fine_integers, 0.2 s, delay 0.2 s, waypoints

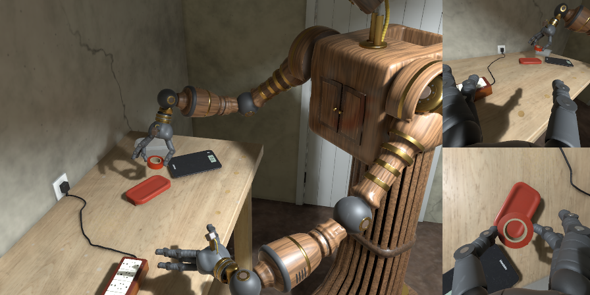R 618 -454 126, 40 21 -89, 78 -59 21, 56, tips 0 -39 145, 23 78 145, 0 34 146, -23 78 145. L 696 30 141, 18 -98 -6, -98 -18 -2, 126, tips 0 76 145, 23 -103 129, 0 -74 147, -23 -102 129. Camera 1007 866 936, -39 -77 -50, -88 47 -4
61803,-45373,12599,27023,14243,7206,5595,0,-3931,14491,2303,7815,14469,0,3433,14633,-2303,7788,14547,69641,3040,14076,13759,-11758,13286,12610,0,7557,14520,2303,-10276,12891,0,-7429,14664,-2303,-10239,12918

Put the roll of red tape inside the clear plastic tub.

59396,-55523,12501,26477,14691,7245,4190,0,-2892,14375,2303,7776,14486,0,1868,14334,-2303,7778,14554,69653,3097,14081,13760,-11761,13286,12610,0,7542,14528,2303,-10267,12900,0,-7396,14602,-2303,-10208,12890
